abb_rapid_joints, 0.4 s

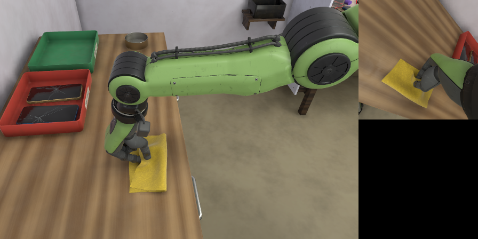R joints 53 11 29 -73 -8, 622 -302 24, -49 -11 -87, 87 -8 -48, 0, tips 15 38 124, 16 56 125, 6 44 68, -10 41 61. Torso joints 769. Camera 601 95 507, -11 -72 -68, -99 13 2
MoveAbsJ [52.8,11.2,28.6,-73.0,-7.8], vmax, fine, tool0;
g_MoveTo 0.0;
Set_thumb [15.1,38.0,123.7];
Set_index [16.1,56.0,125.0];
Set_middle [6.5,44.0,68.4];
Set_ring [-9.8,41.0,61.2];
Set_torso [768.6];

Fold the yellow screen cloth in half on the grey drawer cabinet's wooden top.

MoveAbsJ [56.8,11.2,21.2,-69.2,-7.8], vmax, fine, tool0;
g_MoveTo 8.8;
Set_thumb [15.1,28.9,124.3];
Set_index [14.7,64.1,125.6];
Set_middle [6.5,43.6,73.2];
Set_ring [-9.8,40.5,65.5];
